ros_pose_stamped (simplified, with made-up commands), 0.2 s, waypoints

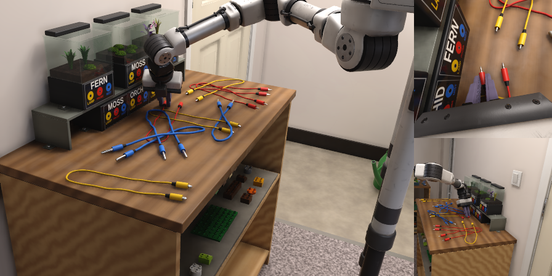R 794 -89 15, 18 -47 -86, -94 -35 0, 12. Camera 166 1032 525, 35 -83 -44, -91 -42 5
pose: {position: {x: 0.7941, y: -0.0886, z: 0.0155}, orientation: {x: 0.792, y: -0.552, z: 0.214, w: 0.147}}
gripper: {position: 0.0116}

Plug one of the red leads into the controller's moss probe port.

pose: {position: {x: 0.7941, y: -0.0886, z: 0.0175}, orientation: {x: 0.792, y: -0.552, z: 0.214, w: 0.147}}
gripper: {position: 0.0000}
